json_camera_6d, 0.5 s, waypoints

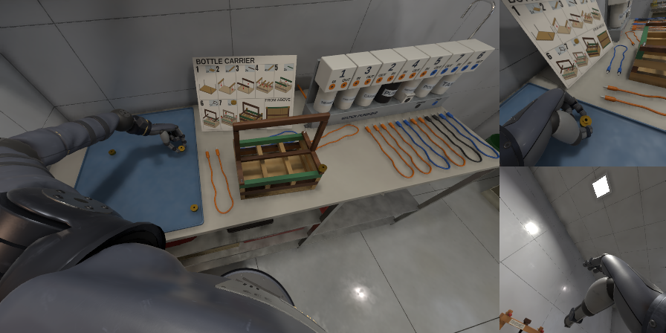R 137 -373 -63, 23 -79 57, -5 -60 -80, 96, tips 15 -12 123, 21 106 124, 4 106 125, -13 107 122, -28 104 102. L -282 -80 786, 39 72 57, -55 68 -49, 11, tips 15 -28 124, 15 -63 126, 6 -44 65, -10 -42 58, -22 -41 52. Base. Head 25 55. Camera 643, 0 -57 -82
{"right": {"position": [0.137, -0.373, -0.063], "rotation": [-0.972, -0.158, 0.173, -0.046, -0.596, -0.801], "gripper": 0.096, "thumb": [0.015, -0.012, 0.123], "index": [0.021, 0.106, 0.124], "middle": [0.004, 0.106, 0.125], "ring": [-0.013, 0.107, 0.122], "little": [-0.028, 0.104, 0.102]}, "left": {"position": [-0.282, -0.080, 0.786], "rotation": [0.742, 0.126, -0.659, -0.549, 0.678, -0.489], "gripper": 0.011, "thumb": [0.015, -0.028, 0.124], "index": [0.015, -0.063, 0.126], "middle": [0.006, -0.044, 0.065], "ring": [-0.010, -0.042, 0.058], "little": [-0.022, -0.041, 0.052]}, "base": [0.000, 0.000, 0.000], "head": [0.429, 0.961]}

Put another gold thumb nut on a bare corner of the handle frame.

{"right": {"position": [0.138, -0.373, -0.062], "rotation": [-0.972, -0.158, 0.173, -0.046, -0.597, -0.801], "gripper": 0.096, "thumb": [0.015, -0.012, 0.123], "index": [0.021, 0.106, 0.124], "middle": [0.004, 0.106, 0.125], "ring": [-0.013, 0.107, 0.122], "little": [-0.028, 0.104, 0.102]}, "left": {"position": [-0.279, -0.078, 0.785], "rotation": [0.834, 0.436, -0.337, -0.551, 0.682, -0.481], "gripper": 0.000, "thumb": [0.016, -0.034, 0.123], "index": [0.016, -0.057, 0.125], "middle": [0.006, -0.044, 0.067], "ring": [-0.010, -0.042, 0.060], "little": [-0.021, -0.041, 0.054]}, "base": [0.000, 0.000, 0.000], "head": [0.431, 0.959]}
